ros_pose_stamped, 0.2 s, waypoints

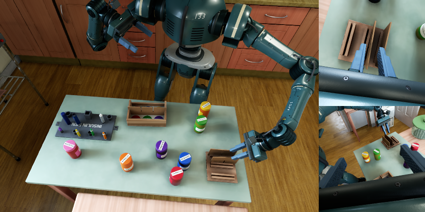R 349 -95 433, 3 92 -40, 100 -1 4, 110. L 479 389 112, 23 -53 -82, -92 -39 -1, 24. Base. Camera 934 245 909, -55 -24 -80, -42 91 1
right_pose: {position: {x: 0.3487, y: -0.0948, z: 0.4328}, orientation: {x: -0.585, y: -0.596, z: -0.403, w: 0.373}}
right_gripper: {position: 0.1100}
left_pose: {position: {x: 0.4787, y: 0.3895, z: 0.1123}, orientation: {x: 0.795, y: -0.525, z: 0.255, w: 0.165}}
left_gripper: {position: 0.0240}
base: {forward: 0.0000, left: 0.0000, turn_left: 0.000}

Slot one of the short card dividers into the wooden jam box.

right_pose: {position: {x: 0.3489, y: -0.0949, z: 0.4328}, orientation: {x: -0.585, y: -0.596, z: -0.403, w: 0.373}}
left_pose: {position: {x: 0.4787, y: 0.3895, z: 0.0996}, orientation: {x: 0.796, y: -0.525, z: 0.254, w: 0.165}}
left_gripper: {position: 0.0178}
base: {forward: -0.0001, left: -0.0002, turn_left: 0.000}
